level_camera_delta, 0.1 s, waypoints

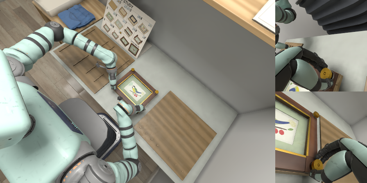R 70 816 179, 1 100 0, 97 -1 25, 23, tips 13 22 104, 21 57 106, 5 57 105. L -96 814 345, 0 100 0, -26 0 97, 23, tips 13 -21 105, 20 -56 106, 6 -57 106. Base. Camera 871, 8 93 35, 100 -8 0

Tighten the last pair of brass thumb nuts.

R500499501500453500504t500499500i500501500m500501500 L500500500500454500505t500501500i500497499m500498499 B501500500
